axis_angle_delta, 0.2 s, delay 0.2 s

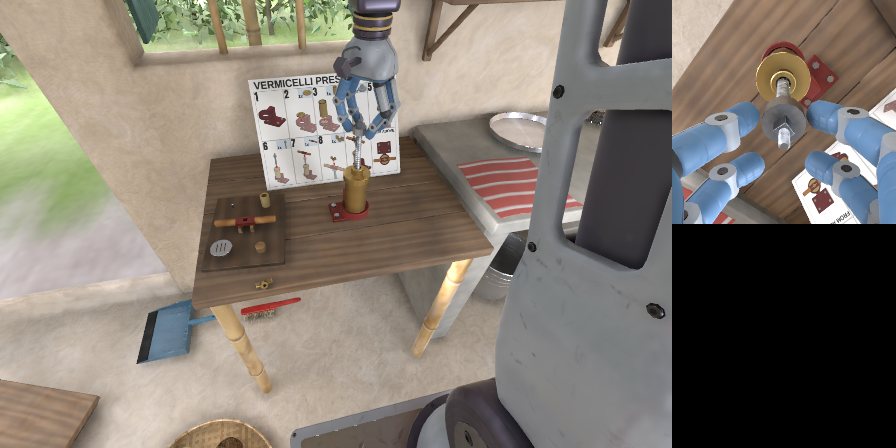R 821 5 292, 1 0 -100, 73 68 1, 29, tips 19 -22 147, 18 22 147, -18 22 147, -18 -22 147. Camera 309 173 568, 68 -15 -72, -21 -98 0

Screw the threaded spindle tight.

position: 0.5 1.3 0.0; rotation: -0.01 0.00 1.00 50.4; gripper: 2.9; thumb: 0.0 -0.1 0.0; index: 0.0 0.0 0.0; middle: 0.0 0.0 0.0; ring: 0.0 0.0 0.0
